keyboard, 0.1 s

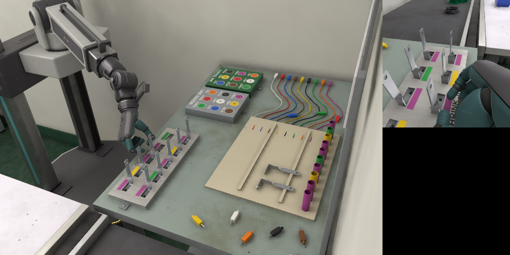R -184 680 865, 57 80 -21, -50 12 -86, 4, tips 17 31 104, 18 65 105, 6 36 86, -9 31 78, -18 32 70. Base. Camera 1517, -4 57 82, 100 7 0

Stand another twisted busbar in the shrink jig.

> r15
